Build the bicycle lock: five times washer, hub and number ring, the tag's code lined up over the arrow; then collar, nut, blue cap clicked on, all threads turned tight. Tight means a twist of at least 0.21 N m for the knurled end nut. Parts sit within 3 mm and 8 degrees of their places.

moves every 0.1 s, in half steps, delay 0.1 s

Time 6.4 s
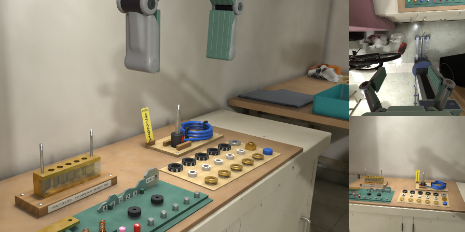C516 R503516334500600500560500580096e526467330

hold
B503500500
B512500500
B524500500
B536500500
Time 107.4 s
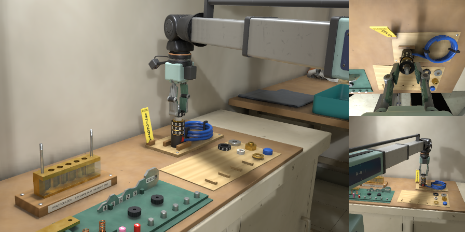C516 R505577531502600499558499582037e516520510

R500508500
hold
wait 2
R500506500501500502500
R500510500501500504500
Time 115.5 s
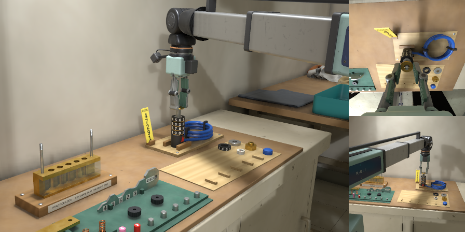C516 R505573531500600499560501580031e517516510

hold
hold
hold
R500512500
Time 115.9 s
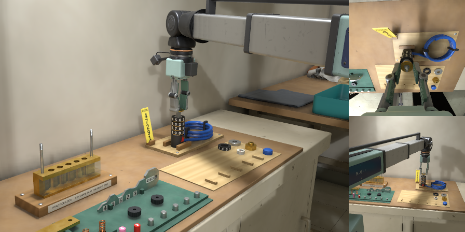C516 R505574531500600499560501580031e517517510

R500524500502500499500
R500528500
R500522500
hold
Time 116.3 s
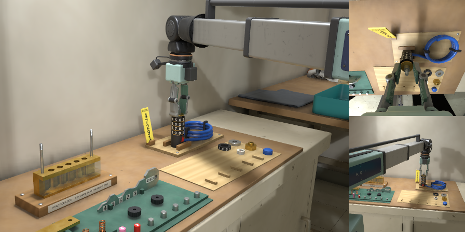C516 R505578531500600500560500580031e517521510

hold
hold
R500502500500500500510
R500502500500500500509
hold
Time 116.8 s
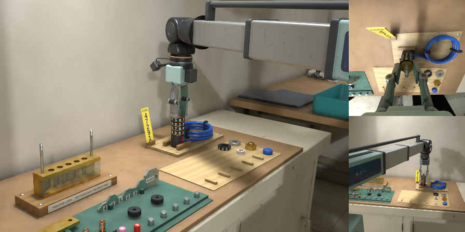C516 R505579531500600500560500580040e517521510

hold
R505494496
R515484488
R542486480500512500500
R573500473500532500500
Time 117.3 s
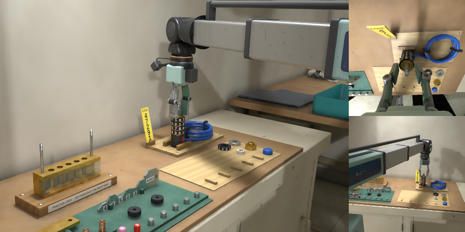C516 R506578531500600500560500580040e518520509

R599520473500558500500
R608536481500580500500
R612546490500592500500
R609552495500598500500
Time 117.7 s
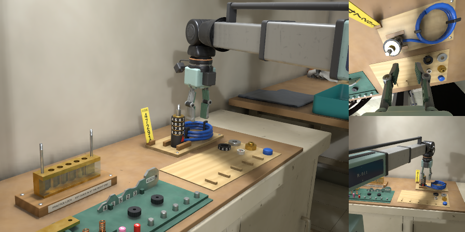C516 R523581526500600500585500553040e536524504

R610556497500590500500
R609558500500574500500
R596558500500550500500
R572550499499526498500
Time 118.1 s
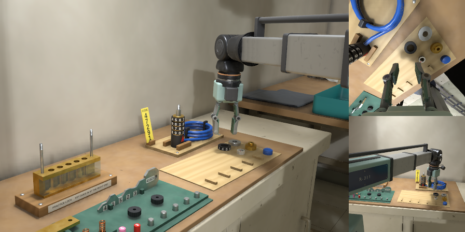C516 R540589526500600500600500508040e550531503

R544534498
R521518499
R509506501500500500500
hold
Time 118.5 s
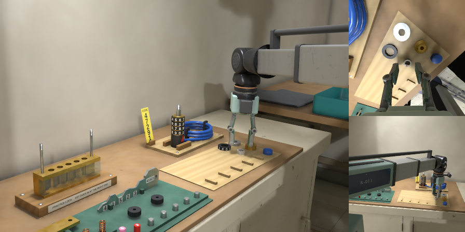C516 R550596526500600500600500496040e558537502

hold
hold
R498512501
R498522501
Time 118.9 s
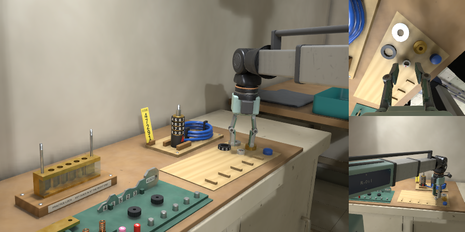C516 R551597526500600500600500496040e558537502

R500530500
R500528500
hold
hold
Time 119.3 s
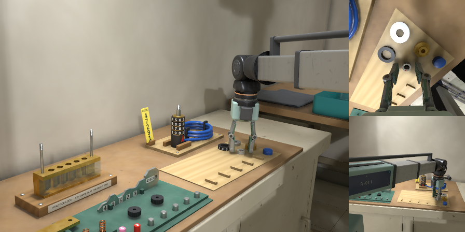C516 R551602526500600500600500496040e558541503

hold
hold
R500500500500500500473
hold
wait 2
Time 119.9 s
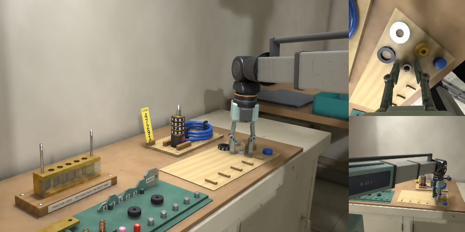C516 R550602526500600500600500496021e558541503

hold
hold
R500492500
R500476500
R484454502500492500500
